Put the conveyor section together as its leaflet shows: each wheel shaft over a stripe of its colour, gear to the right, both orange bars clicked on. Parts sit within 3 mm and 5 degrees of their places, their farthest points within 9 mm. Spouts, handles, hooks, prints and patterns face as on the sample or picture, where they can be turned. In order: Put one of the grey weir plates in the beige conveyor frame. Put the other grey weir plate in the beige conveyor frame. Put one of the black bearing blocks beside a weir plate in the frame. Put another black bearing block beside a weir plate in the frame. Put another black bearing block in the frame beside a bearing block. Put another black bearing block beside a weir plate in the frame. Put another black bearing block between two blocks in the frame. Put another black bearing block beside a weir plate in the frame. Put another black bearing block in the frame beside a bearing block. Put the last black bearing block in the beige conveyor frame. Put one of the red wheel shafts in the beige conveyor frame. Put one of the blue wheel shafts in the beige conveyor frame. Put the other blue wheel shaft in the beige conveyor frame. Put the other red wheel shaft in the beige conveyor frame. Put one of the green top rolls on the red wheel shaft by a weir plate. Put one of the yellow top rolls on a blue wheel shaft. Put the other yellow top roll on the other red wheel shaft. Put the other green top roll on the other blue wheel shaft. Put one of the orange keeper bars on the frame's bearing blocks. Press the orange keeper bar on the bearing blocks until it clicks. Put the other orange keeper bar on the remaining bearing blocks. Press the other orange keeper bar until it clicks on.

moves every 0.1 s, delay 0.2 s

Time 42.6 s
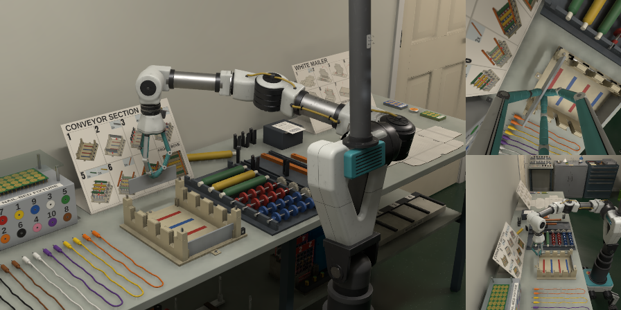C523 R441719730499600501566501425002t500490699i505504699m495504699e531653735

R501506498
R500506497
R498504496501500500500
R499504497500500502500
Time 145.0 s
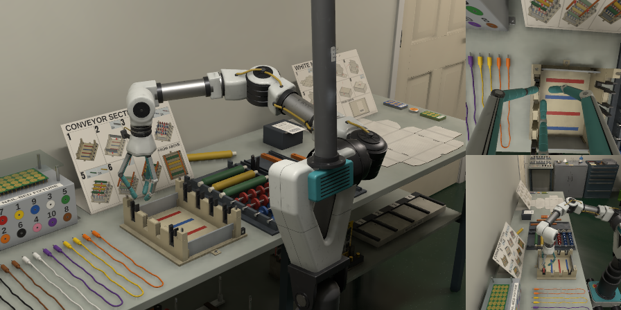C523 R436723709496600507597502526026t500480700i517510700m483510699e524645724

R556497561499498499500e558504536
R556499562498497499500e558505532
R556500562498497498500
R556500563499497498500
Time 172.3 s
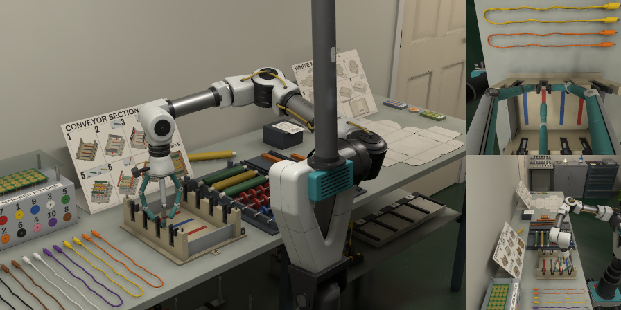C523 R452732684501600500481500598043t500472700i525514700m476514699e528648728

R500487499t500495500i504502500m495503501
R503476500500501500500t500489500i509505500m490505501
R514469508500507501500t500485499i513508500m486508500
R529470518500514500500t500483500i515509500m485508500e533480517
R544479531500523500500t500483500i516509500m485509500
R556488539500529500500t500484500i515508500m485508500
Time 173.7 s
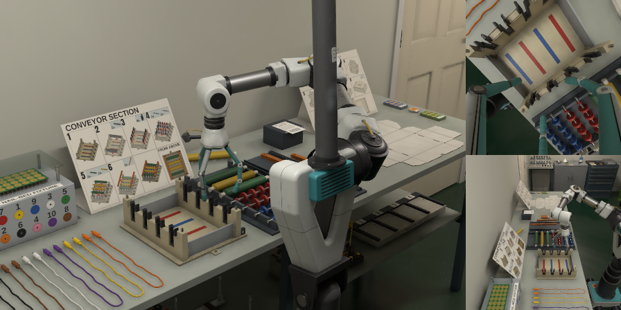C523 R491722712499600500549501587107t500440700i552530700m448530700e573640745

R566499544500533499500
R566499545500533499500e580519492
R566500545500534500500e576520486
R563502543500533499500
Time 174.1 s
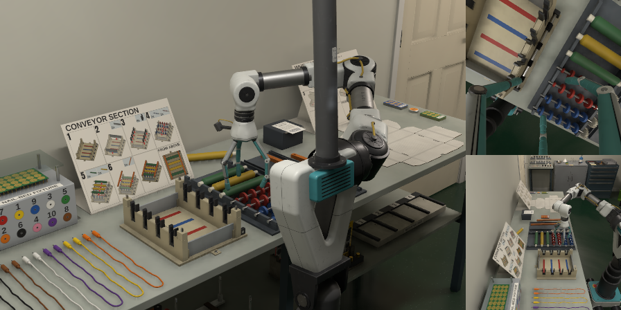C523 R513722727499600499578501562107t500440700i552530700m448530700e600644746

R552514535500528499500
R538526526501521499500
R522534514501512499500
R511534506
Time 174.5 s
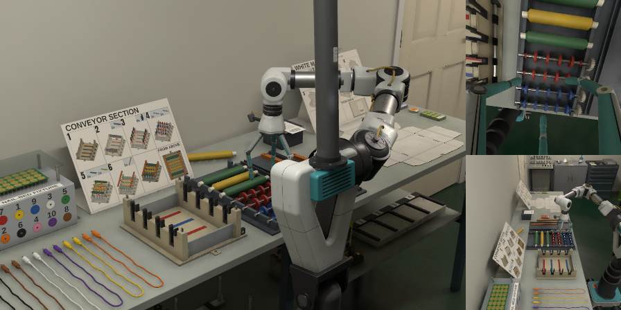C523 R533723741499600499595501530107t500440700i552530700m448530700e623651741

R504524501
hold
R500503499
hold
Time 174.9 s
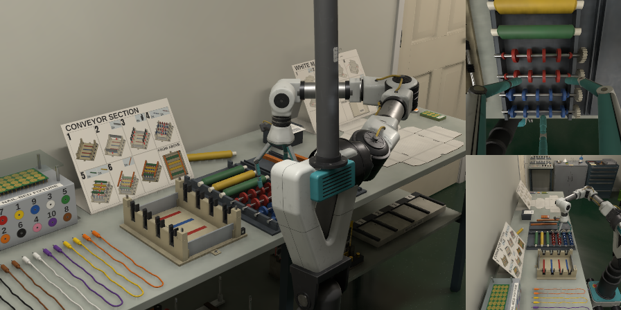C523 R539734745500600499598500519107t500440700i552530700m448530700e628656740

hold
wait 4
R500508499
R499517500
R499523500
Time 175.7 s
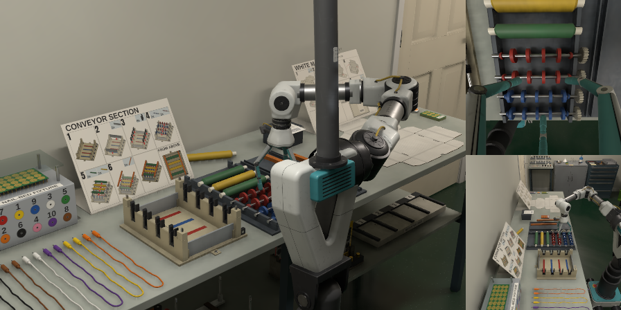C523 R539735745500600500598500520107t500440700i552530700m448530700e628656740

R499522500
R500515499
hold
hold
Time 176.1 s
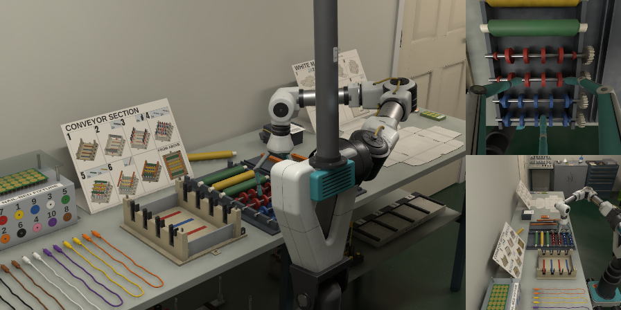C523 R539742746500600500598500520107t500440700i552530700m448530700e627658741

hold
Rt500503500i498499500m502499500
Rt500508500i493496500m507496500
Rt500512500i490494500m510494500
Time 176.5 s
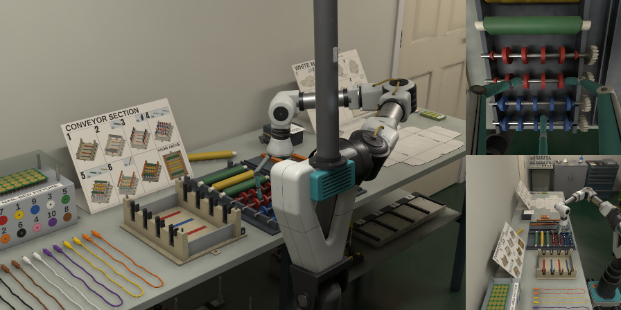C523 R539744746500600500598500520107t500440700i552530700m448530700e627659741

Rt500512500i490494500m510494500
Rt500498500i501500500m510495500
Rt500503500i495495500m503499500
Rt500507499i489491499m506497499
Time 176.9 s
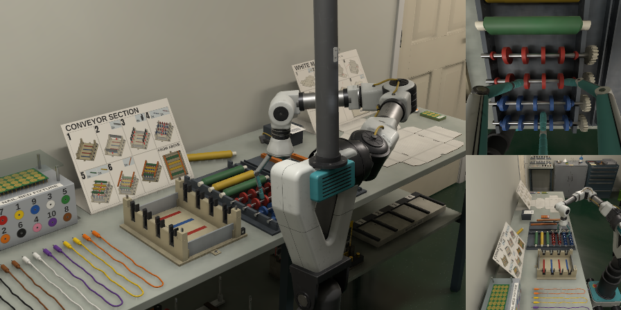C523 R539744746500600500598500520091t500448700i547528700m457524700e627659741

Rt500511499i486491499m506496499
Rt500513499i485490499m509495499
R500499498i485488498
Ri486487498
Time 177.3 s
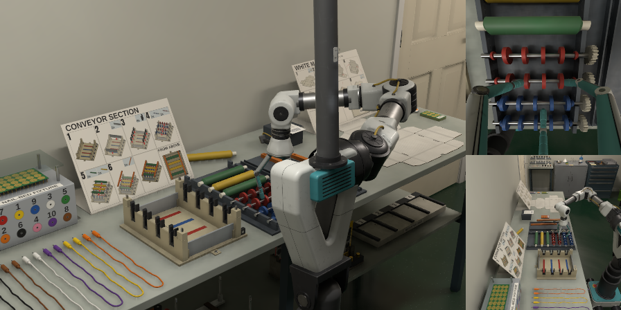C523 R539744746500600500598500520084t500448699i546528700m465520699e627659741

hold
hold
hold
hold
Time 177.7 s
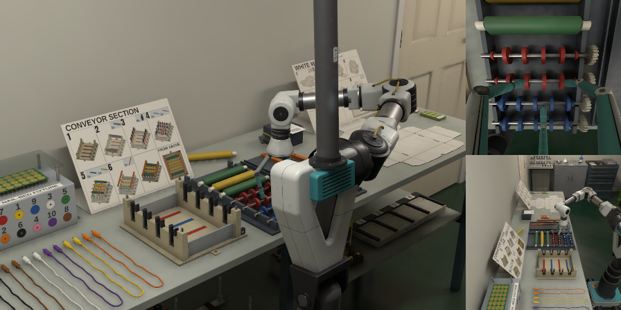C523 R539744746500600500598500520079t500449699i545529699m470517698e627659741

hold
R500487498i487486499e504495497
R500474498
R500457499
R498444497
R492436493
R483436485i488485498e485476502
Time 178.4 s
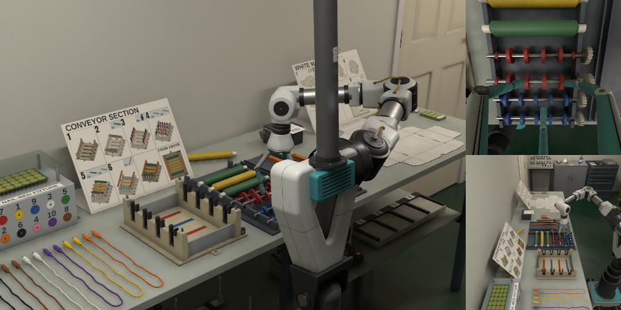C523 R539738746500600500598500520079t500449699i545529700m470517698e628657740

R468452473e469473507
R454471462e454470510
R444488454
R440495451
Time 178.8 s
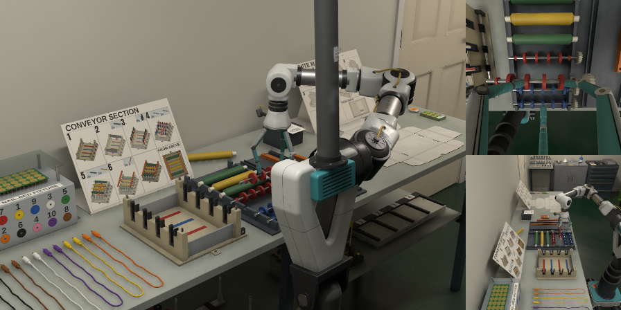C523 R534719742499600500598501520079t500449699i545529700m470517698e623649741

R439498450
R439498450t500512499i489484499e431481503
R439499450e429481498
R439498450e430483494
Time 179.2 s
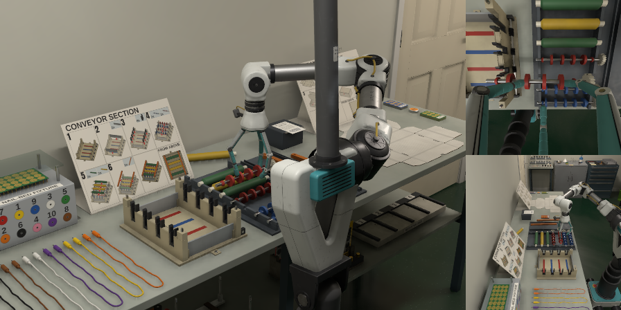C523 R516716728500600500598500520079t500449699i545529700m470517698e602640745

R439498450e429487490
R440499450e430489486
R444504454
R451509459
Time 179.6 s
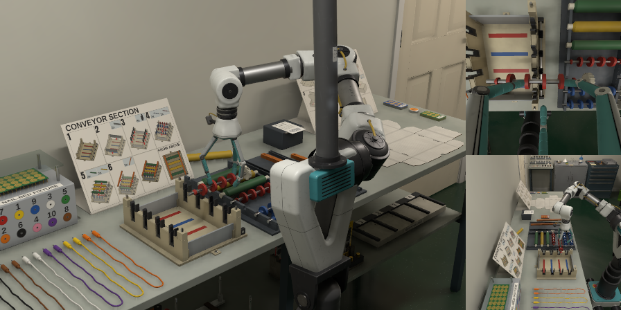C523 R495716712501600500598499520079t500449699i546529700m470517698e577634744

R466517470
R481523483
R493518492
R498510497
